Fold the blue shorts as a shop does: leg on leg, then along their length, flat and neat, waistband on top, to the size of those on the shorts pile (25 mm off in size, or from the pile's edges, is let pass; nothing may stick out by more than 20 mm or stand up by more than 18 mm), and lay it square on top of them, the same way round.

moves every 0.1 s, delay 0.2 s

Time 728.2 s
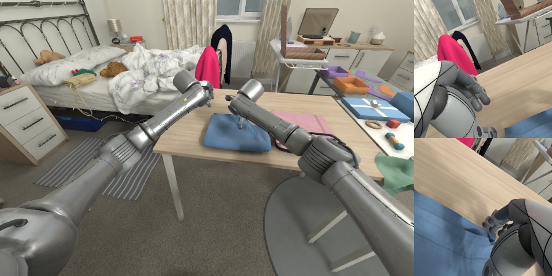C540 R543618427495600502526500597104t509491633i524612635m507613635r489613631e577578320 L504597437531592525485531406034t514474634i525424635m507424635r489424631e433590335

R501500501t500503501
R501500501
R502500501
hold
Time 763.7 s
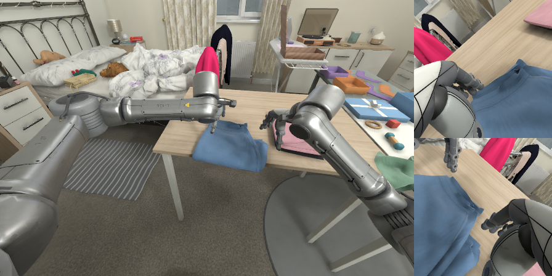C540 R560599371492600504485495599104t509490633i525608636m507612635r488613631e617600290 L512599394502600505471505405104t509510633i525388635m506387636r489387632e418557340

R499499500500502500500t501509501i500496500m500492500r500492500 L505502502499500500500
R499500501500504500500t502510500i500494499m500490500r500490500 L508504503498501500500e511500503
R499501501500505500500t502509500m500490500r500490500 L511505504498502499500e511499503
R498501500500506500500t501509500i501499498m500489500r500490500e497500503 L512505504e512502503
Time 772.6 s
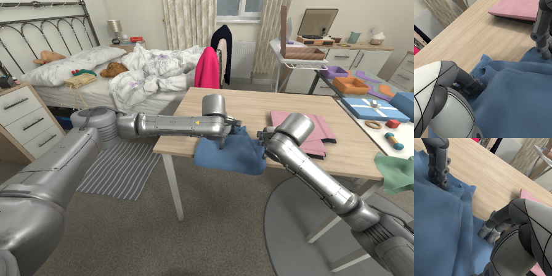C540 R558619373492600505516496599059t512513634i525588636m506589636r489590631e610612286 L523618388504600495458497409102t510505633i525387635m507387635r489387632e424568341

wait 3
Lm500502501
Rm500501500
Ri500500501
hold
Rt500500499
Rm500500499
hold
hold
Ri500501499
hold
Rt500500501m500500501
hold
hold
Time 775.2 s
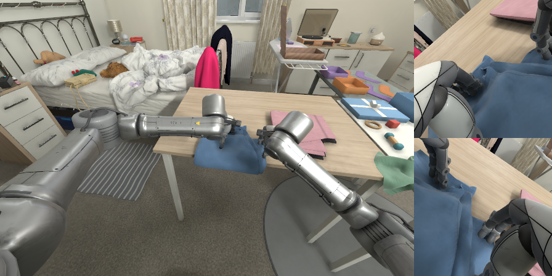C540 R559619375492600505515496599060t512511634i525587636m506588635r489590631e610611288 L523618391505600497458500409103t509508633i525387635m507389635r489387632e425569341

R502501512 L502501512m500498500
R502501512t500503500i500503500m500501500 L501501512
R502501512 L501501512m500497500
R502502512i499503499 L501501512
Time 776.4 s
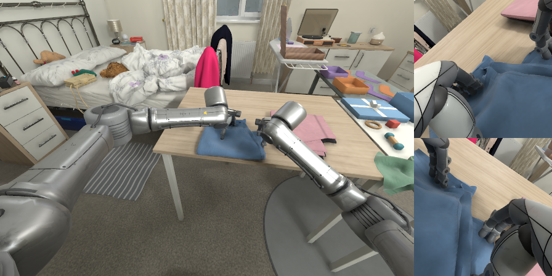C540 R561619390492600505515496599059t513514633i524589635m506589635r488590631e606606295 L525619405505600497458500409104t509508633i525387635m507387635r489387632e432567342

hold
hold
Ri501502500
hold
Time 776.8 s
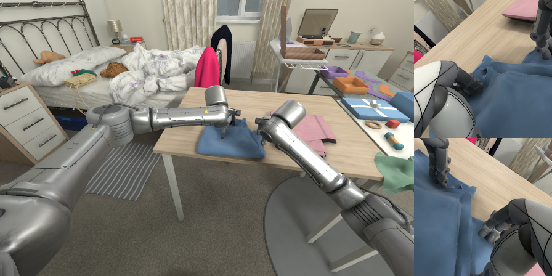C540 R561619391492600505516496599059t513514634i525589636m507589635r489590631e606606295 L526619407505600498458500409104t509508633i525387635m507387635r489387632e433567342

hold
Rt500500499i500501500m500499500
hold
hold
hold
Rt500500501
hold
hold
hold
hold
Lm499499499
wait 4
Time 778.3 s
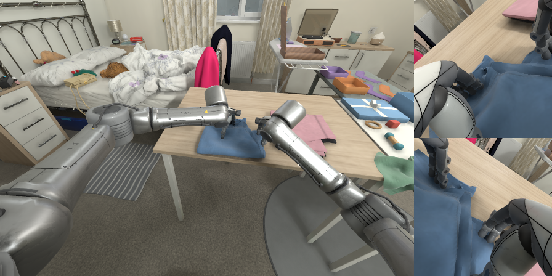C540 R561619391492600505516496599059t512513634i525589635m507589635r489590631e606606295 L525619407505600497458500409104t509508633i525387635m506387635r489387632e433567342

Lm500500501
hold
hold
Lm501500500
Rt500499499
hold
Ri500501500
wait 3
Rt500500501
hold
Rm500501500 Lm500501500
hold
hold
Lm500500501
hold
R500498499e502496502 L500497499
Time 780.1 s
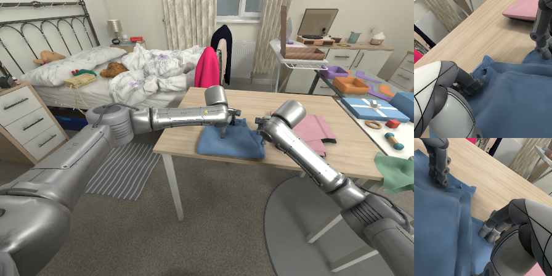C540 R561619391492600505516496599059t512513634i525589635m507589635r489590631e606606295 L525619407505600497458500409104t509508633i525387635m507387635r489387632e433567342

R500492499 L499491499
R499483498 L497483498
R497473496500499500500m500499500 L494474496t500499500m500500499
R495470493499498500500i500499500 L490472491500498499500t500503500
R493474490499497500500i500499500 L485476486t499504500
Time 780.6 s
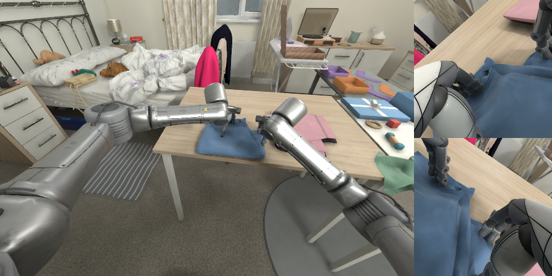C540 R561616391492600505516497599060t512513634i525589635m507589635r488590631e606604296 L525615406505600497458500409103t509506633i525387635m507387636r489387632e432565342

R491479487499496500500 L481482482500498499500e477489497
R490484484499496500500 L479485479499498499500e476491496
R488489482499497500500 L479489477499498500500
R487493482499497500500 L481493475499498500500
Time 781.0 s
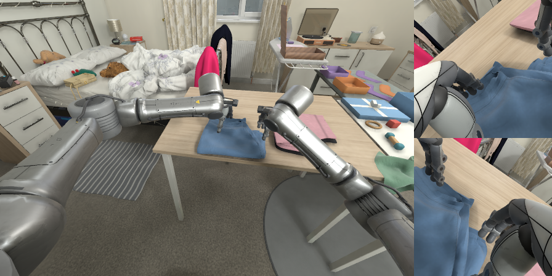C540 R559607388491600504512497599060t512513634i525589635m507588635r488590631e607600298 L521606402506600498460501408104t509510633i525387635m507387635r489387632e424560341

R487496481499496501500 L482497473499498499500
R487497479499496501500 L482498472499498499500
R486497478499497501500 L482498472499498499500
R485498478499497500500 L483498471
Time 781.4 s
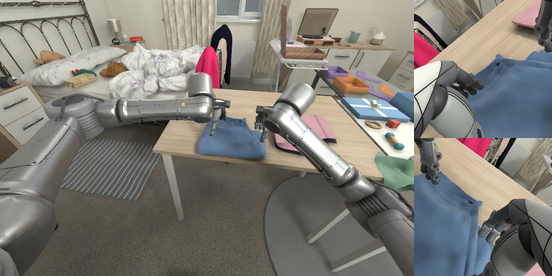C540 R553602380491600502506498600060t512513634i525589635m507588635r489590631e607600298 L512602391508600498463501407104t509510633i525387635m507387635r489387632e414559338

R485498478499497500500 L484499471499499499500e481497492
R485499478499497501500 L485500471499498499500e483499492
R486499480499497501500 L488499474e486501493
R489499484499497500500 L491499479499499500500e490500495
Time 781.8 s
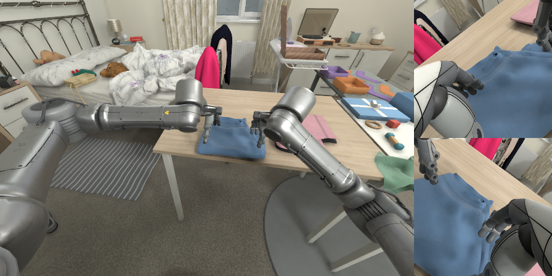C540 R547602371490600501502499600060t512513634i525589635m507588635r489590631e606603297 L505602380509600498466501406104t509510633i525387635m507387635r489387632e404559335

R493499490 L495500486
L498500493
hold
hold
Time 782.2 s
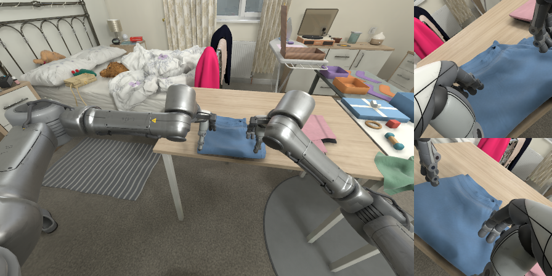C540 R543602364490599500498500600060t512513634i525589635m507588635r489590631e605604296 L501601371510599498468501405104t509510633i525387635m507387635r489387632e399559332

hold
R500499504 L497498501500503500500
R499499511500501500500 L493497503500506500500
R497500518 L488496505500510501500
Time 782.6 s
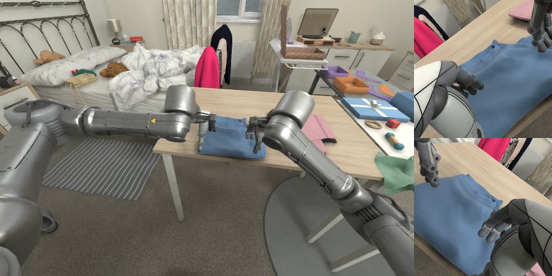C540 R543602364490599499498500600060t512513634i525589635m507588635r489590631e605604296 L500602371510599497467500405104t509510633i525387635m507387635r489387632e399558332

R496500523501502499500 L486495506501512501500
R496499526501502499500 L486494507501514501500
R496499526501502499500 L486494507501514501500
R495500526501502499500 L486495507501513501500
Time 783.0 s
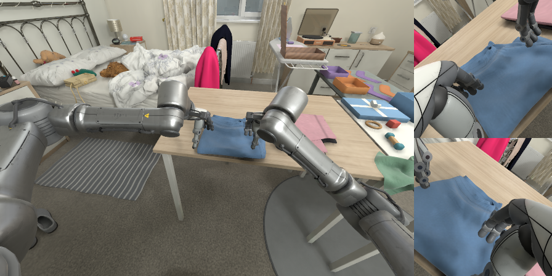C540 R542602370490599499500501600060t512513634i525589635m507588635r489590631e603602300 L497601372508600496457500409104t509510633i525387635m507387635r489387632e394556329

R495500526501503499500 L487496507501513501500
R494500526501503499500 L488497507501514502500
R494501526500502499500 L489497507501514501500
R493501525500502499500e487487512 L490498507501514501500
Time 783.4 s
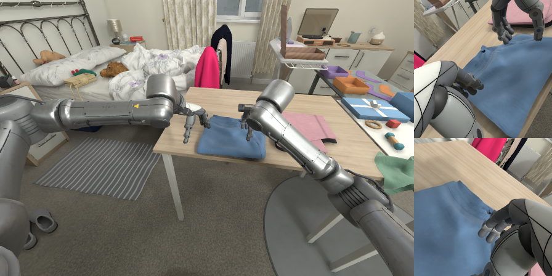C540 R540602383492600500503500600060t512513634i525589635m507588635r489590631e598598305 L490599376506600496438500421104t509510633i525387635m507387635r489387632e388552326

R493502525 L490498507501513500500
R493503525501502499500 L491498508501513500500
R492505524 L492498508501514501500
R492507523500502500500 L492498508501514501500
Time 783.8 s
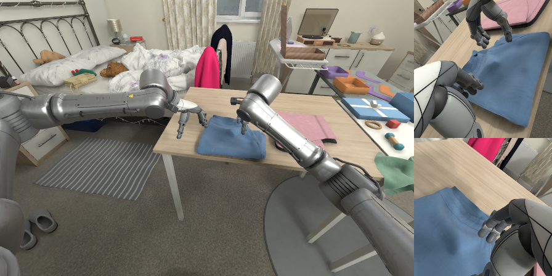C540 R537603394493600499506501600060t512513634i525589635m507588635r488590631e592593310 L486599379504600496424500436104t509510633i525387635m507387635r489387632e386550323

R492509522500502500500 L493498508501514500500
R493514518500502500500 L493498509501514500500
R494518513501502500500 L494499509501514501500
R497518507 L495499510501513501500
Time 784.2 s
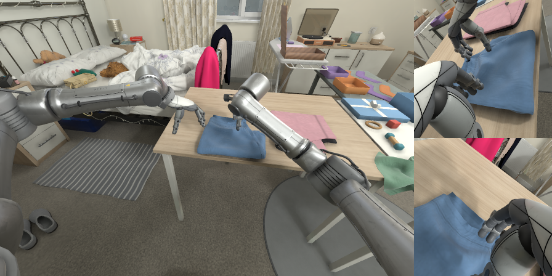C540 R533606404494600498509502600060t512513634i525589635m507588635r488590631e584589314 L482598383502600497412501453104t509510633i525387635m507387635r489387632e386548323

R499515502 L495498510501513500500
R500512499e498504500 L495498510501514500500e511501508
R500510499 L496499510501514501500
R501508499500500500500 L496499510501513501500
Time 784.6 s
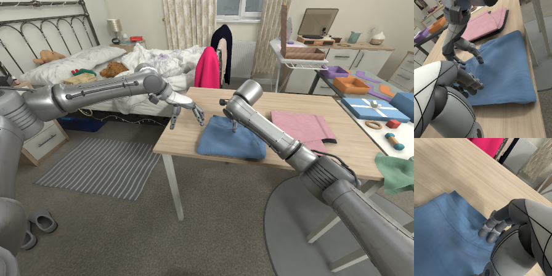C540 R531614408494600499510502599060t512513634i525589635m507588635r489590631e581591314 L479598388502600498404501471104t509510633i525387635m507387635r489387632e388549325

R501508499 L497499510501513501500
R501506499 L498499508501511501500
R501504499 L499498506501508500500
L500499503501504500500
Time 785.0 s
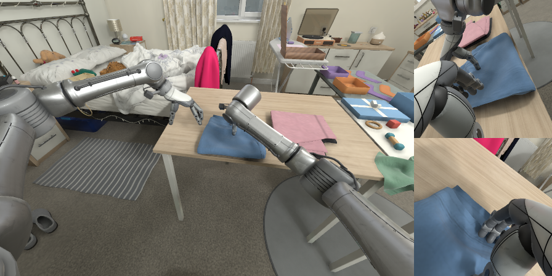C540 R531617408494600499510502599060t512513634i525589635m507588635r489590631e581593314 L477598392501600499401501488104t509510633i525387635m507387635r489387632e393550329

Rt500501500m500501500
hold
hold
hold
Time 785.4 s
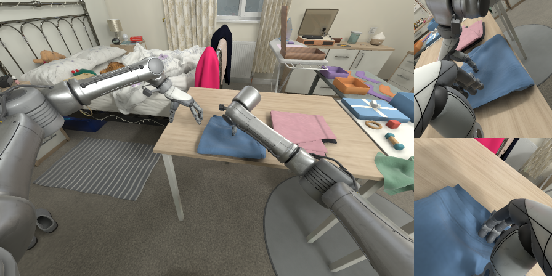C540 R531618409494600498511502599060t512512634i525589635m506588635r489590631e581593314 L477598395501600500400501498104t509510633i525387635m507387635r489387632e396551330

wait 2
L501498500
Rt500502500
Rt500502499
Rm500501501
hold
Rt500498500i500504500m500505501r500503500
R501502501t499494500i500509500m500510500r500507500
R502502504t498489500i500513499m500515499r500510500
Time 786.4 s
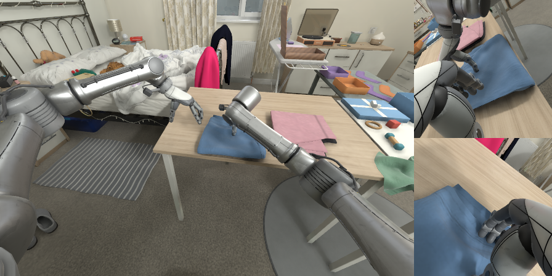C540 R531618409494600498511502599059t512513633i525589635m506588635r489590631e581593314 L477598395501600500400501498104t509510633i525387635m507387635r489387632e396551330

R502502505t498485500i499515499m500518499r500511500
R502502504t498486500i499512499m500515500r500507500
R502501503t498488499i500508499m500512500r500504500
R502502503r500503500
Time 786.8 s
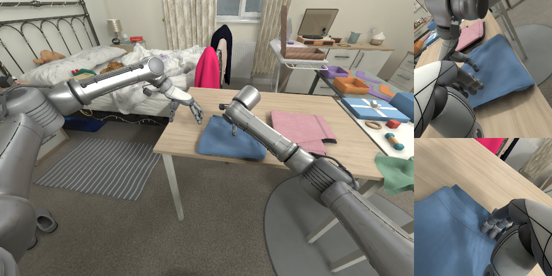C540 R532618410494600499511502599076t511506633i525599635m507598635r488598631e580592314 L477598395501600500400501498104t509510633i525387635m507387635r489387632e396551330

R501502502t499498500i500500501m500504500r500501500
R501502501t500510502i500492502m500497501r500496500
Rt501519502i500487502m500493500
Rt501526501i500485501m500492500
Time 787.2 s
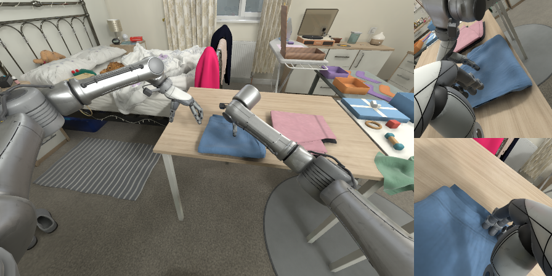C540 R532618412494600499511502599097t509494633i525609634m507606635r489603632e579591315 L477598395501600500400501498104t509510633i525387635m507387635r489387632e396551331

Rt500522500i500489501
Rt500514499i500494500m500495500r500498500
Rt499506499m500496500r500495500
Rt499502499i500499499m500495500r500493500
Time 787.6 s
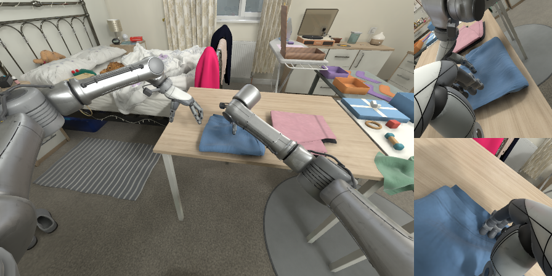C540 R532618412494600499510502599069t512511635i524594637m507598635r489599632e579591315 L477598395501600500400501498104t509510633i525387635m507387635r489387632e396551331

Rt499502499i500498499m500495500r500492500
Rt500502499m500495500r500493500
Rt500502500m500496500r500495500
Rt500502500i500499500r500496500
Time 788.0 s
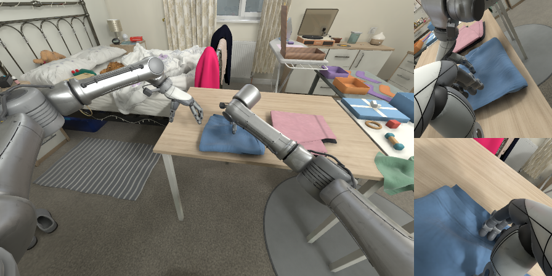C540 R532618412494600498510502599064t512512634i524591636m507594635r489592632e579591315 L477598395501600500400501498104t509510633i525387635m507387635r489387632e396551330

Rm500497500
Rt500501500r500498500
R500498498t500499501i500501501m500500501r500501500
R501492498t498491501i500509501m500510501r500512501
R503483497501500500500t497481500i500518500m500519501r500520500
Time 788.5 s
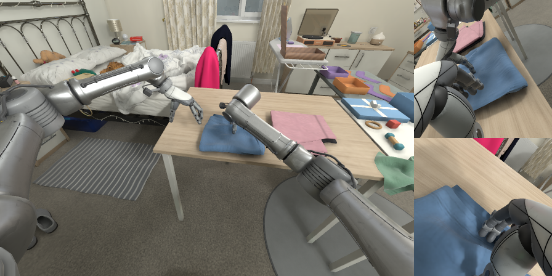C540 R532618412494600499510502599062t512512634i524590635m507590635r489586632e579591315 L477598395501600500400501498104t509510633i525387635m507387635r489387632e396551330

R506473496502498500500t497480498i500519498m500520499r500523499
R511470493502497500500t498488498i500512498r500516499
R517474489503497500500 L501499498
R522479486503497500500 L504500499500501501500
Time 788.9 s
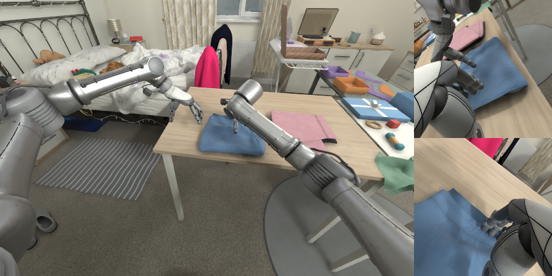C540 R533612411495600500509501600097t509494634i525608636m507607636r489605632e581589315 L477598395501600500400501498104t509510633i525387635m507387635r489387632e396551330

R526482484503496500500 L508500500500503501500
R527485483503496500500 L514499500500505500500
R527489482503496499500e529502487 L520500500500508500500
R527491480503496499500 L524501500500509500500
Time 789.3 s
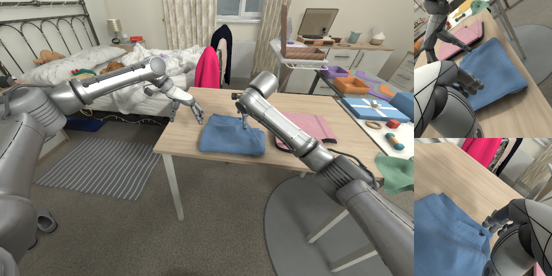C540 R541603407495600504505496600104t509490633i525613635m507612635r489614632e591589312 L478598395500600500400500500104t509510633i525387635m507387635r489387632e397551331

R527492479504495499500 L525501501501509500500
R526494478504495500500 L525501501501509500500
R525495476504496500500 L525501500500509500500
R524495476504496499500 L526502500500508500500
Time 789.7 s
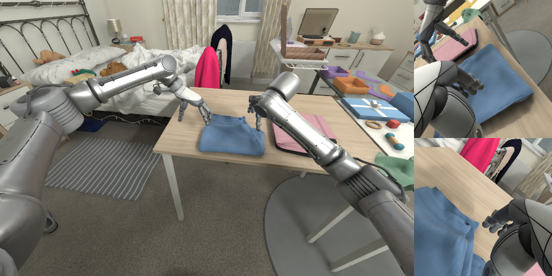C540 R552599399496599510498490599104t509490633i525613635m507612635r489614632e603591305 L487599395500600500401500512104t509510633i525387635m507387635r489387632e406553335

R523495475503496499500 L526503500500507500500e530502509
R522495474503496499500 L526504500501506500500e529502508
R521496473504496500500 L526504499501505500500e530503508
R520498473504496500500 L526505499500505500500e530504506
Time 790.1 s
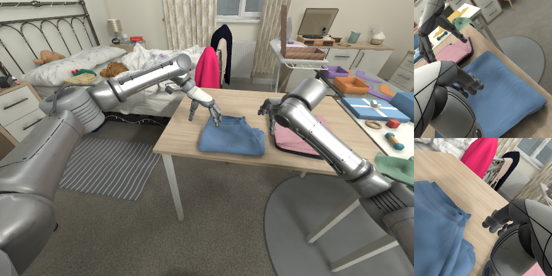C540 R561597391496599515493484599104t509490633i525613635m507612635r489614632e615595296 L496600396500600499403500523104t509510633i525387635m507387635r489387632e417554340

R520497473504496499500 L526505499500506499500e532504506
R519498472504496499500 L525507499500506499500e532503505
R518498471504496500500 L524508499500506500500e534503504
R515499469504497500500 L523510500501507500500e536506503
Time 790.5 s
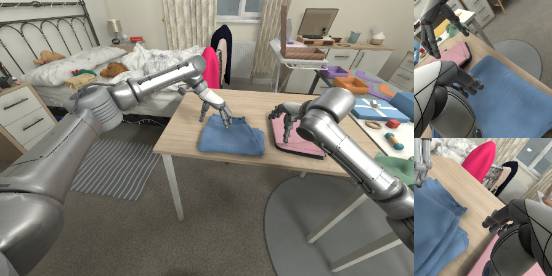C540 R571596379496598522486478597104t509490633i525613635m507612635r489614632e625598284 L509603397501600499405501532104t509510633i525387635m507387635r489387632e429555343

R512499468506498500500 L521513500501507500500
R509500471506499501500 L515515500500505500500
R505500477504500501500 L508514500500503500500
R502499485502500501500 L503510500
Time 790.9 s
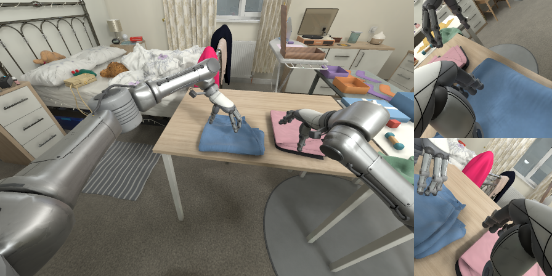C540 R578595367495595529482470594104t509490633i525613635m507612635r489614632e633601270 L519607397501600499409501541104t509510633i525387635m507387635r489387632e441556344

R500500493501500500500
hold
hold
hold
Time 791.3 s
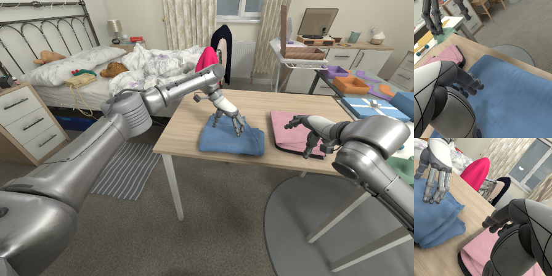C540 R580596360493594534482466592104t509490633i525613635m507612635r489614632e635604262 L521612397501600499410501544104t509510633i525387635m507387635r489387632e446559344

hold
L498499498
R498498499 L497499498
hold
hold
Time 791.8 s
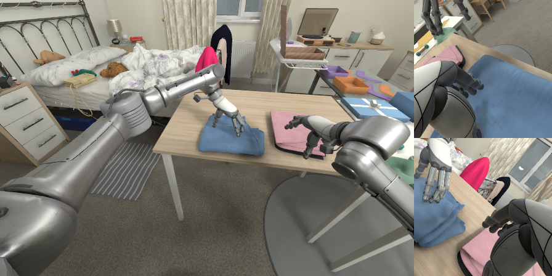C540 R580596360494594533482466592104t509490633i525613635m507612635r489614632e635603262 L521612397500600499410501544104t509510633i525387635m507387635r489387632e446559344

hold
L499504499
L499509499
L499512498
L499511498
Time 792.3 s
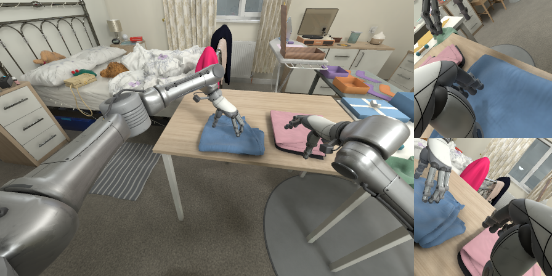C540 R580595360494594534482466592104t509490633i525613635m507612635r489614632e635603262 L521612397501600499410501544104t509510633i525387635m507387635r489387632e446559344

L499509498
L499506499
L499503499
L499502499501499500500
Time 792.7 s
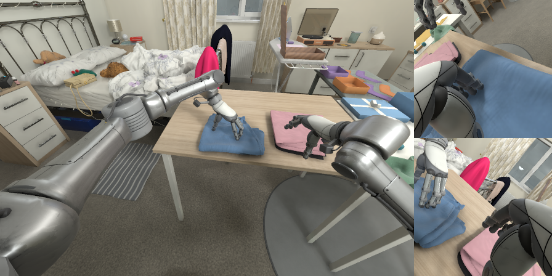C540 R580595360494594533482466592104t509490633i525613635m507612635r489614632e635603262 L521617397500600499410501544104t509510633i525387635m507387635r489387632e446562343

L499502502500493500500
L498501504500487500500m500500501
L498501506500484500500m499500501
L498501507500483500500e488499500
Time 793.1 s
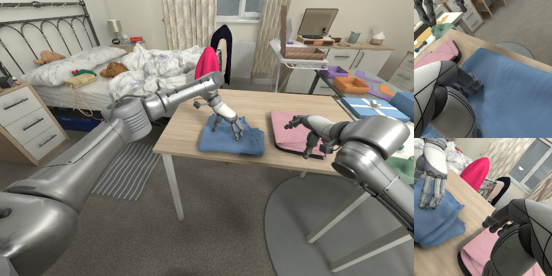C540 R580595360494594534482466592104t509490633i525613635m507612635r489614632e635603262 L521618398501600499409501541104t509510633i525387635m507387635r489387632e445563344

R499499500 L498501507500483500500
L497501507501483500500m498502500
L498502507500483500500m498503500
L497501507500483500500i500501500
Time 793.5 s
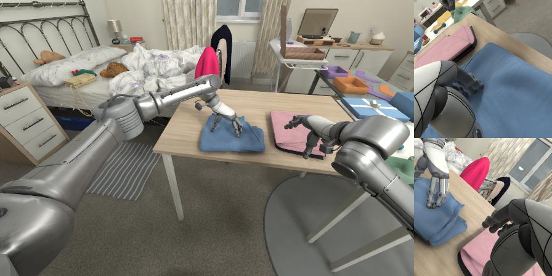C540 R580595360494594534482466592104t509490633i525613635m507612635r489614632e635603262 L521618401501600499402501519104t509510633i525387635m507386635r489387632e439562344

L498501507500483500500
L498501507501483500500m498502501
L498501505501482500500e491496500
L498501503500483500500i500499500e491496499
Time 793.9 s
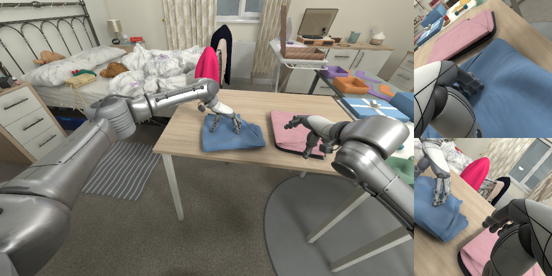C540 R580595360494594534482466592104t509490633i525613635m507612635r489614632e635603262 L521618403501600500400501498104t509510633i525388635m507387635r489387632e434562343

L497501502500483500500
L498502500500483500500
L498501499500482500500
L499502499500482500500
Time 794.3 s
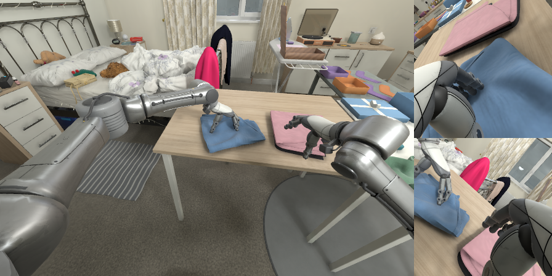C540 R580596360494594534482466592104t509490633i525613635m507612635r489614632e635604262 L521618406501600500404501472104t509510633i525387635m506387635r489387632e430560343

L499501500500483500500e498499500
L498501500500483500500
L498502499500483500500
L499502499500483500500m499501500
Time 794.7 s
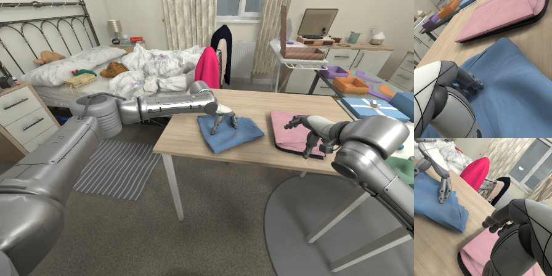C540 R580596360494594534482466592104t509490633i525613635m507612635r489614632e635604262 L521618406501600500414501450104t509511633i525388635m506387636r489387632e426559342

L498501499500482501500
L499502499500482501500
L499501499500483500500e505503501
L499501499500484500500t500499500m499500500
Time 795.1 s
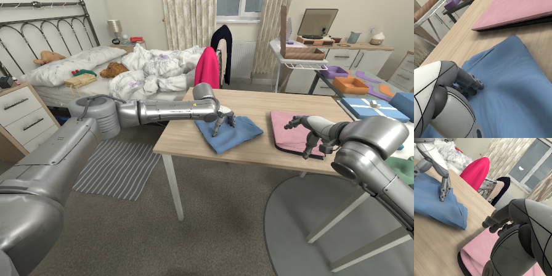C540 R580596360494594534482466592104t509490633i525613635m507612635r489614632e635604262 L521618406501600501428501431104t509511633i525387635m506388635r489387632e426560342

L498501500500489500500
hold
hold
hold
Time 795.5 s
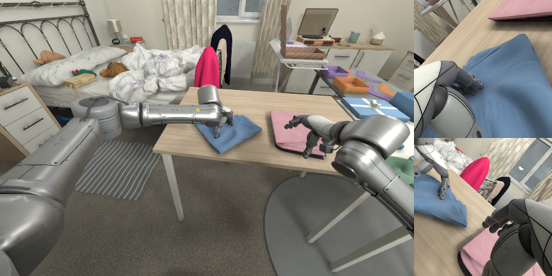C540 R580595360494594534482466592104t509490633i525613635m507612635r489614632e635603262 L521618405501600501443502418104t509510633i525387635m506388635r489387632e427561342

Lt500498500
Li500501500m500499500
hold
L498501500499498500500t500497501
L498501500499493500500
L498501499500487500500t501496501
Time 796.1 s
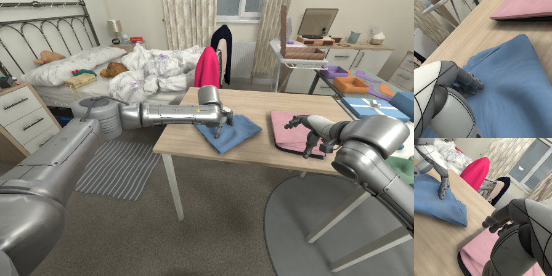C540 R580595360494594534482466592104t509490633i525613635m507612635r489614632e635603262 L521618406501600501444502417104t509510632i525388635m506388635r489387632e427561342

L499501499500483501500t501496501i499500500
L499501499500482501500
L499501499500483500500t500498500i499501500
L498502499500483500500i500503501
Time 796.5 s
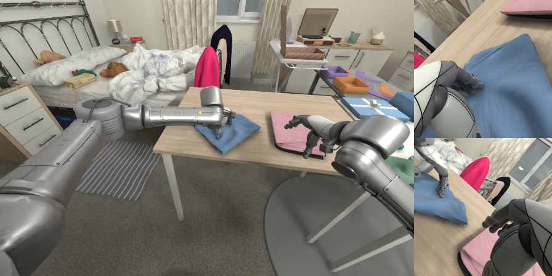C540 R580595360494594534482466592104t509490633i525613635m507612635r489614632e635603262 L521618406501600501457501410104t509508633i525388635m507387635r489387632e428562342

L499501499500483500500i500504501m499501500
L499501499500482500500i500504501
L499501499499482500500i499504501e516502501
L500502499499483500500i499504501m499500501
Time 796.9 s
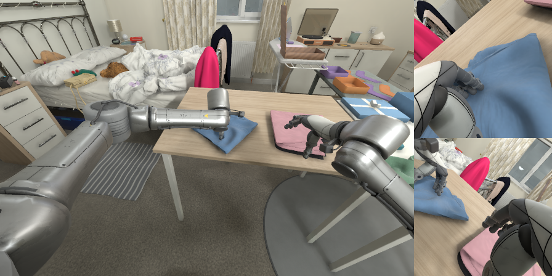C540 R580595360494594534482466592104t509490633i525613635m507612635r489614632e635603262 L521618405501600501479501402102t509506633i525390635m507387635r489387632e433564343

L500501499500483501500i499504501
L500501499500483501500i500504501
L500502499500482500500i500504501r499501499
L500502499500482500500i500504501m498500500
